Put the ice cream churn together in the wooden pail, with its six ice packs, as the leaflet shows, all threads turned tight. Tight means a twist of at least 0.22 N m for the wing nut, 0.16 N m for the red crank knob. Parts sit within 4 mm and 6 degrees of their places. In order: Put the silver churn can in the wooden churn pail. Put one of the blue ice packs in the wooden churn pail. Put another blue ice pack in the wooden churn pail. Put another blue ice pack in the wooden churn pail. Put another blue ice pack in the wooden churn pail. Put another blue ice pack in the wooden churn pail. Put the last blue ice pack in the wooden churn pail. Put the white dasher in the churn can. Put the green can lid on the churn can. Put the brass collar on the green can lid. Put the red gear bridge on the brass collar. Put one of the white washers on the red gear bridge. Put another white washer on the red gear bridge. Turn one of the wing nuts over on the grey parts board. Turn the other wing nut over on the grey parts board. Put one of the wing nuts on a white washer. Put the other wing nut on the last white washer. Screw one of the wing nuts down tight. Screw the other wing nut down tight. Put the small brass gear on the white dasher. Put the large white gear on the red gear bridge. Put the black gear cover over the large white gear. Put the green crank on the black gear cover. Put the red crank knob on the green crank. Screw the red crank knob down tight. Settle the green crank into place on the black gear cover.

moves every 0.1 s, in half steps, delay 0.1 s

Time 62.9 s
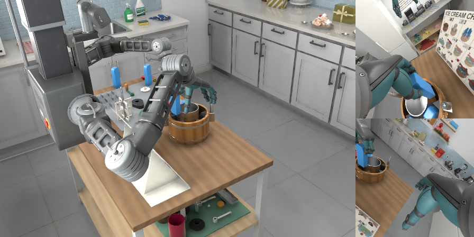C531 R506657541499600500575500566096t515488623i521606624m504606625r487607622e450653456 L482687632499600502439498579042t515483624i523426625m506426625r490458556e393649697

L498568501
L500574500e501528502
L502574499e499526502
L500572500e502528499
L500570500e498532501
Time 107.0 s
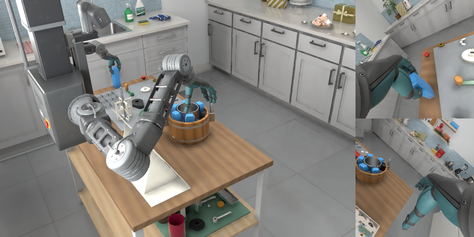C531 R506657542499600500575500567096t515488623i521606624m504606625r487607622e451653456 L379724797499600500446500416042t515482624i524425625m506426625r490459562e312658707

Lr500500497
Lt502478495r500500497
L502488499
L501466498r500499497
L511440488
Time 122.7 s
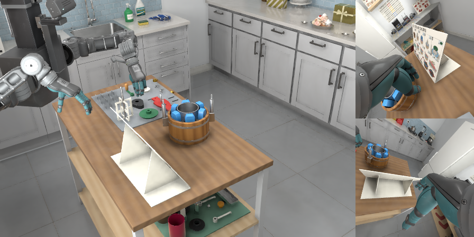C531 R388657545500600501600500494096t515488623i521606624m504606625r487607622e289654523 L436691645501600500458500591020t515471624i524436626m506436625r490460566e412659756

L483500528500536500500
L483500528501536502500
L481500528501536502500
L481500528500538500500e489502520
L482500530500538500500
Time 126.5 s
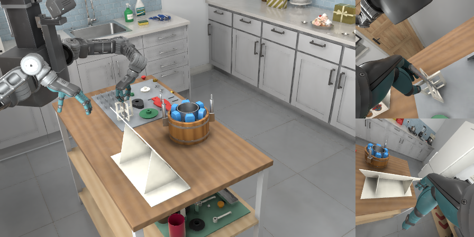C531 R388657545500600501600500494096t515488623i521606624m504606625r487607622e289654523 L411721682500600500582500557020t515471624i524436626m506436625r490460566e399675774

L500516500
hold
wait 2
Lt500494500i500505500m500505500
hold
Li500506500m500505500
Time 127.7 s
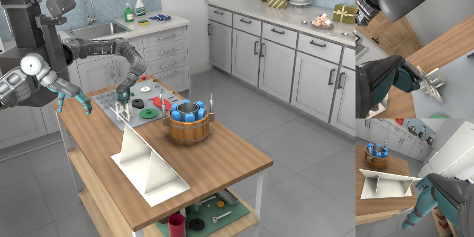C531 R388657544500600501600500494096t515488623i521606624m504606625r487607622e289654523 L411723682500600500582500557003t515463625i524445627m506445626r490460566e398675774

Lt501484494i498509496m500507496r500500497
Lt503475489i497513494m499510493
Lt503474488i497513494m499511493r500500497
Li496514495m499512494r500500497
Li496514494r500500497
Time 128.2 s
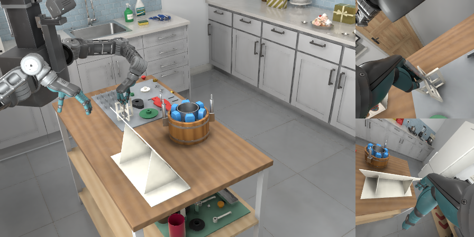C531 R388657544500600501600500494096t515488623i521606624m504606625r487607622e289654523 L411723682500600500582499557000t515461624i525446625m506446625r490460563e398676774

Lt503475489r500500497
Lr500500497
L500488500500498500500
L502468499500494500500r500499497
L504442499500486500500
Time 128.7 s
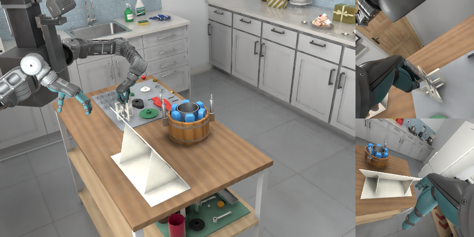C531 R388657544500600501600500494096t515488623i521606624m504606625r487607622e289654523 L411721682500600500582500558000t516461624i525446626m508446625r490460558e398675775

L506420498501474502500
L510410497502466501500r500499499
L515412496502462501500e496464514
L519416492501462502500e497462511
L522420491501462502500
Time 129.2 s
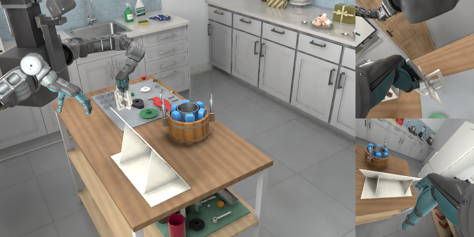C531 R388657545500600501600500494096t515488623i521606624m504606625r487607622e289654523 L414700681499600501562499578000t516461624i525447626m508446625r490458556e397666778

L526426490501462502500
L530432489501462502500
L532438489501462502500
L535442486501462502500
L537446485501462502500
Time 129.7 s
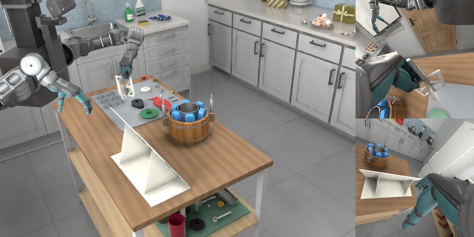C531 R388657545500600501600500494096t515488623i521606624m504606625r487607622e289654523 L422681679497600501530500595000t516461624i525447626m508446625r490458556e399660777

L539450484501462502500
L539454484501462502500
L541458484501462502500t504474489i496513495r499499500
L543462483501462502500e512476484
L545464483500462500500e510472485
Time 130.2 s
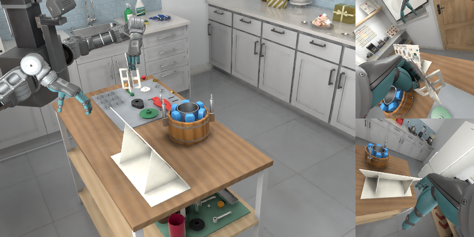C531 R388657545500600501600500494096t515488623i521606624m504606625r487607622e289654523 L433668674495600500494500600000t516461624i525446626m508446625r490457556e402654773

L545468483500462500500
L547470482499462502500
L548472480498464501500
L548476480500462500500
L549480482500462500500
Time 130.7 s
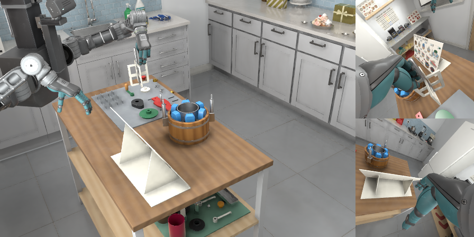C531 R388657544500600501600500494096t515488623i521606624m504606625r487607622e290654523 L446660669494600498459500591000t516461624i525446626m508446625r489457556e406648766

L553482480498462501500
L554486478498462501500
L554488478498462501500
L554490478498462501500e513480467
L556496477498462501500e514480463
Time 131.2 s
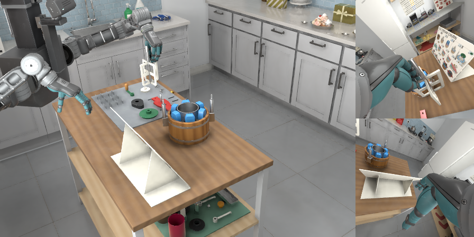C531 R388657544500600501600501494096t515488623i521606624m504606625r487607622e290654523 L460656664494600494429500571000t516461624i525446626m508446625r489457556e410644758

L560498476498462501500e515484458
L562504476498462501500e516486454
L564508475498462501500e513486452
L564514475498462501500e514490448
L566522475500462500500e513494444
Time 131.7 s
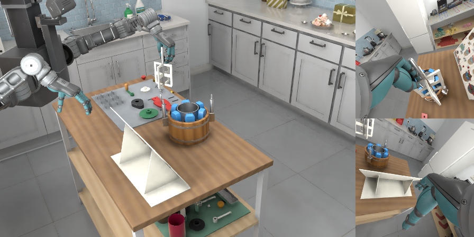C531 R388657545499600501600501494096t515488623i521606624m504606625r487607622e290654523 L477658657495599491409499541000t516461624i525446626m508446625r489457556e414640744

L565532473498462499500
L561544474498462499500
L556558477498462501500
L544566481498466501500
L530566487499470498500
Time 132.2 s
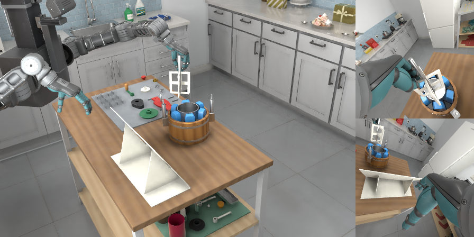C531 R388657544500600501600501494096t515488623i521606624m504606625r487607622e290654523 L494669650498599489400499506000t516461624i525446626m508446625r489457556e418643729

L517560493499476498500
L508548498498484499500e504514493
L504532499498492501500e501504498
L500514500500496500500e500502500
L500502500
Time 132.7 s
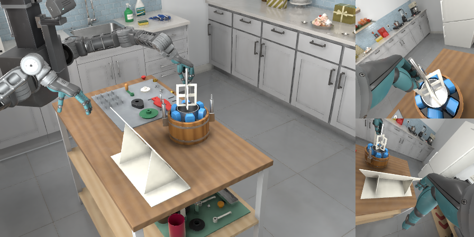C531 R388657545500600501600501494096t515488623i521606624m504606625r487607622e289654523 L497683649501599488401500490000t516461624i525446626m508446625r489457556e418646726

Lt505474489i496514494
hold
hold
L498498501499500496500
L499502502500500492500
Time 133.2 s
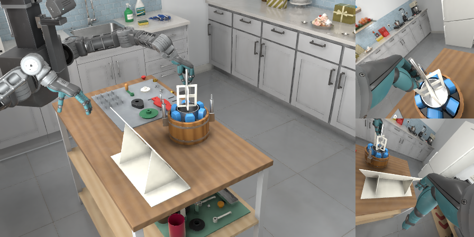C531 R388657544500600501600500494096t515488623i521606624m504606625r487607622e289654523 L497683649501599488401500489000t517461625i526446626m508446625r489457556e418646727

L499508502
L500514500
L500514500
L500514500
hold
